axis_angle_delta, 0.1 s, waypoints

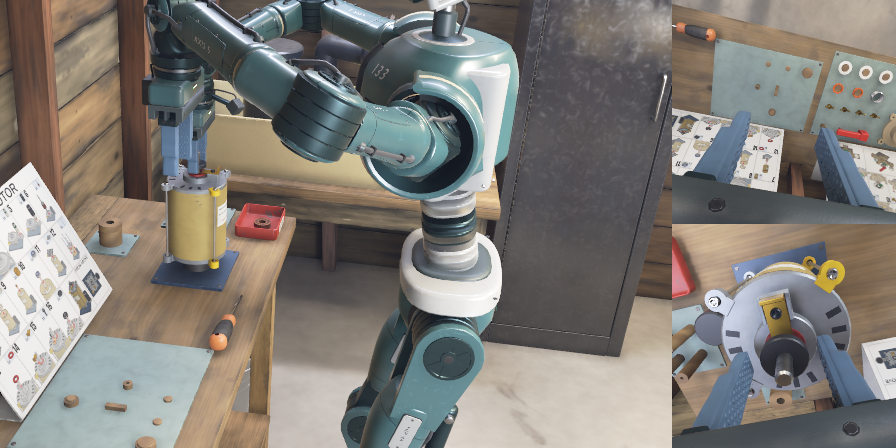R 484 -209 248, 1 -2 -100, 1 100 -2, 54. L 386 291 458, 0 0 -100, 2 100 0, 55. Base. Camera 78 1403 921, 6 -90 -43, -99 -10 7

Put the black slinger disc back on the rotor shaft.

right position: 0.0 0.1 0.2; rotation: 0.24 0.52 0.82 0.5; gripper: 5.6
left position: -0.1 0.1 0.0; rotation: -1.00 -0.06 0.02 1.0
base: 0.0 0.1 0.0
